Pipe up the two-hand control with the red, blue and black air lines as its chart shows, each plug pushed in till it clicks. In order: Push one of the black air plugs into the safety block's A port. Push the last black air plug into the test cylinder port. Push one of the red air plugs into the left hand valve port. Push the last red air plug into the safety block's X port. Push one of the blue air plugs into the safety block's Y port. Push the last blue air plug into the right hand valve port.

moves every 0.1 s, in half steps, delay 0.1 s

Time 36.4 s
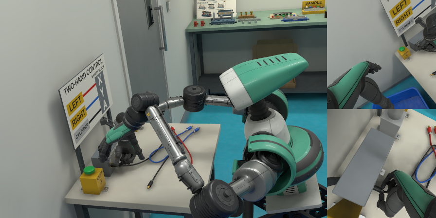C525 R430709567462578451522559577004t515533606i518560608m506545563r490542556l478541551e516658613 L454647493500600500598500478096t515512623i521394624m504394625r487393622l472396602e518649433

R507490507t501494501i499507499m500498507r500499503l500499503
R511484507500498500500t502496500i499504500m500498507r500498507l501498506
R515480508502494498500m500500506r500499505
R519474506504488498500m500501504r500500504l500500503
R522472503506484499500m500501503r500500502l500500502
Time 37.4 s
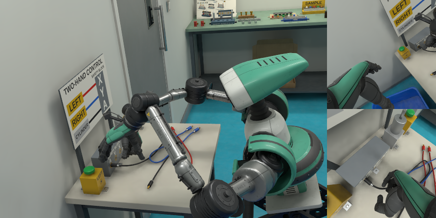C525 R440699567477585452500549587014t517527606i517567608m506544574r490540566l478540559e519652619 L454647493500600500598500478096t515512623i521394624m504394625r487393622l472396602e518649433

R526482483514464502500
R526482483514466502500
R526480483514466504500
R526482481513464506500
R526484481513464506500
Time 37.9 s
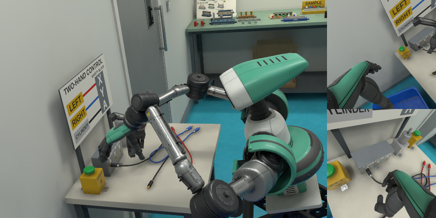C525 R448694563489590458469537588014t517527606i517567608m506544574r490540566l478540559e521647621 L454647493500600500598500478096t515512623i521394624m504394625r487393622l472396602e518649433

R526490481513464506500
R526496481513464508500
R528500481513464510500
R528504481511466509500
R528508481511466509500
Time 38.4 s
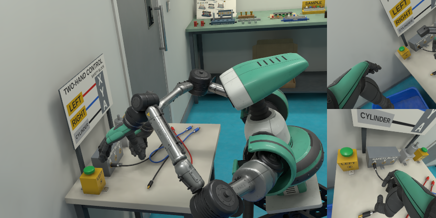C525 R455693558494594467439523576014t517527606i517567608m506544574r490540566l478540559e524644624 L454647493500600500598500478096t515512623i521394624m504394625r487393622l472396602e518649433

R528510481511464509500
R528508481509464511500
R529508479507466511500
R528508481507466511500
R526508481507466513500
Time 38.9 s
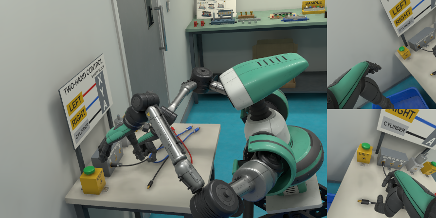C525 R463696553494596473416510553014t517527606i517567608m506544574r490540566l478540559e526644629 L454647493500600500598500478096t515512623i521394624m504394625r487393622l472396602e518649433

R522506484505472511500
R518506488503478508500
R513504491501484506500
R509502495502490504500
hold
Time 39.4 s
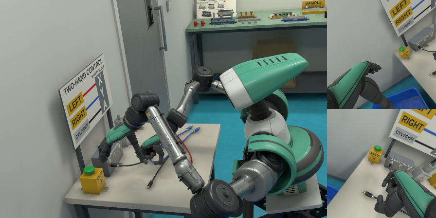C525 R468697550491596475406500534014t517527606i517567608m506544574r490540566l478540559e528645633 L454647493500600500598500478096t515512623i521394624m504394625r487393622l472396602e518649433

hold
R500500500
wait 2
R497508494
R493520487
R490538481500500498500
R488554478
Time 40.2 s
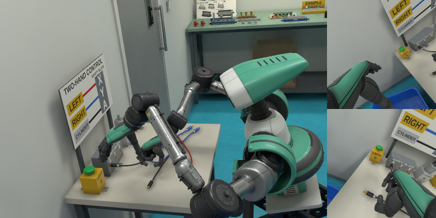C525 R467699548491596475406500533014t517527606i517567608m506544574r490540566l478540559e527646632 L454647493500600500598500478096t515512623i521394624m504394625r487393622l472396602e518649433

R490562483
R495562489
R498550496
R500538498t501503500i501497500
R502524500t501505500i501495500
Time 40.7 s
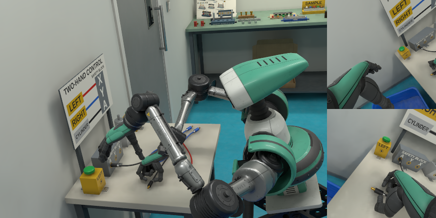C525 R465714544492597475406501533014t517527606i517567608m506544574r490540566l478540559e523653628 L454647493500600500598500478096t515512623i521394624m504394625r487393622l472396602e518649433

R500512500i501495500
R500504500i500495500
Ri500495500
R502504500t499502500i500495500
Rt500503500i501495500
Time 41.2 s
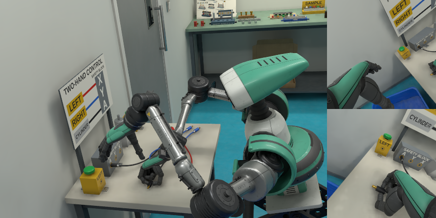C525 R465717544492596475406500533005t518531606i518560608m506544574r490540566l478540559e523654627 L454647493500600500598500478096t515512623i521394624m504394625r487393622l472396602e518649433

Rt500504498i501496497
Rt502514492i503486491m500500497r500500498l501500498
Rt503523486i505479484r500500497
Rt503525484i505477483m500500497r500500497l501500497
Rt503525485i505476484m500500497r500500497
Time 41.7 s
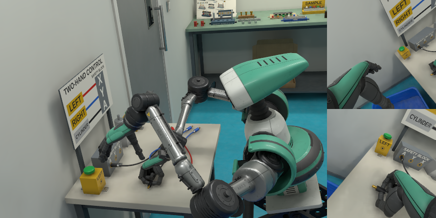C525 R465718544492596475406500533001t518534605i519557606m507544572r490540564l479540558e523654627 L454647493500600500598500478096t515512623i521394624m504394625r487393622l472396602e518649433

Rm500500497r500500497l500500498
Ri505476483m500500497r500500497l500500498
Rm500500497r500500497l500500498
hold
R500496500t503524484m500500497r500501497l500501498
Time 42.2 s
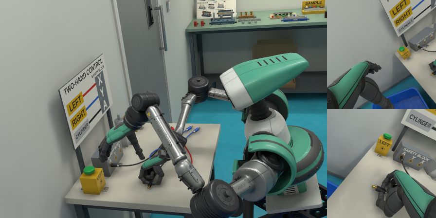C525 R465718545491596475406500533001t518535605i519557607m507544567r490540560l479540554e523654628 L454647493500600500598500478096t515512623i521394624m504394625r487393622l472396602e518649433

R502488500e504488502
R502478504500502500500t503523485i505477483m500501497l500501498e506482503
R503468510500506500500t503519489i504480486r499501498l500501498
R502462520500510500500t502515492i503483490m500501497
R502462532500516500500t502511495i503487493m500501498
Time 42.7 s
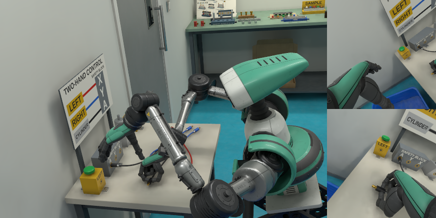C525 R466714545491596475406500535001t518535605i519558607m507545563r490541556l478541551e524651628 L454647493500600500598500478096t515512623i521394624m504394625r487393622l472396602e518648433

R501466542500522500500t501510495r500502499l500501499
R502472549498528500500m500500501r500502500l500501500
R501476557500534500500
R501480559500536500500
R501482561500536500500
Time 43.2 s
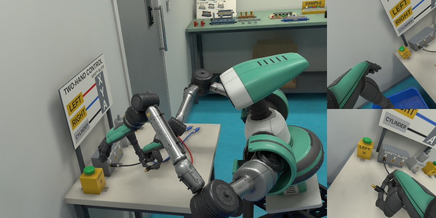C525 R465705557486596477417501555002t518534606i518558608m507545562r490543555l478542550e527647633 L454647493500600500598500478096t515512623i521394624m504394625r487393622l472396602e518649433

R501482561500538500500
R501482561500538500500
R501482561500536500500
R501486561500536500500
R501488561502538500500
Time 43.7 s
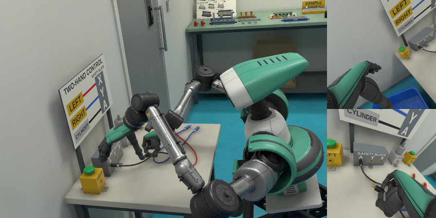C525 R465701574479596483440501580002t518534606i518557608m507545562r490543556l478543550e531646637 L454647493500600500598500478096t515512623i521394624m504394625r487393622l472396602e518648433

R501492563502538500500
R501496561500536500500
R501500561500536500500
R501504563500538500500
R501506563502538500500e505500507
